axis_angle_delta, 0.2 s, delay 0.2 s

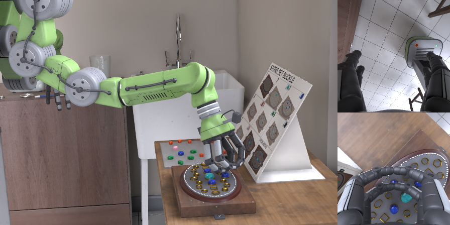R 416 -566 63, 14 -40 -91, -94 -34 0, 0, tips 18 -6 131, 18 6 132, -18 7 132, -18 -6 132. L 277 426 87, 0 0 -100, 0 -100 0, 126, tips 18 74 147, 18 -74 147, -18 -74 147, -18 74 147. Base. Camera -367 -1688 541, 46 86 -23, 87 -48 -4

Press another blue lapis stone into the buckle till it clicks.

right position: 0.0 0.0 -0.1; thumb: 0.0 0.2 -0.2; index: 0.0 -0.5 -0.3; middle: 0.0 -0.6 -0.4; ring: 0.0 0.5 -0.3
left position: 0.0 0.0 0.0; rotation: -1.00 0.10 0.00 0.1
base: 0.0 0.0 0.0
